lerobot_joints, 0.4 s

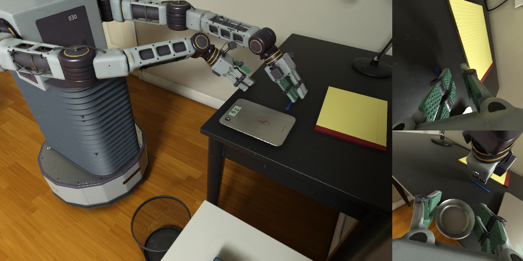R joints 88 -12 -91 52 -134 46 -126, 753 288 800, 73 40 -55, 48 -88 0, 77. L joints 89 22 -88 34 76 -44 107, 951 311 794, 74 0 -68, 68 0 74, 23. Torso joints 82. Camera 1074 -563 1335, -40 62 -67, 84 55 1
{"right_j1.pos": 88.1, "right_j2.pos": -11.8, "right_j3.pos": -90.8, "right_j4.pos": 52.4, "right_j5.pos": -133.6, "right_j6.pos": 45.9, "right_j7.pos": -126.2, "right_grip.pos": 69, "left_j1.pos": 89.3, "left_j2.pos": 22.1, "left_j3.pos": -87.6, "left_j4.pos": 33.7, "left_j5.pos": 75.8, "left_j6.pos": -44.1, "left_j7.pos": 106.7, "left_grip.pos": 21, "t1.pos": 82.1}

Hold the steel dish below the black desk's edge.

{"right_j1.pos": 88.7, "right_j2.pos": -4.8, "right_j3.pos": -91.7, "right_j4.pos": 72.9, "right_j5.pos": -144.2, "right_j6.pos": 63.7, "right_j7.pos": -106.0, "right_grip.pos": 61, "left_j1.pos": 90.0, "left_j2.pos": 22.1, "left_j3.pos": -90.2, "left_j4.pos": 33.6, "left_j5.pos": 78.1, "left_j6.pos": -43.4, "left_j7.pos": 106.8, "left_grip.pos": 21, "t1.pos": 82.8}
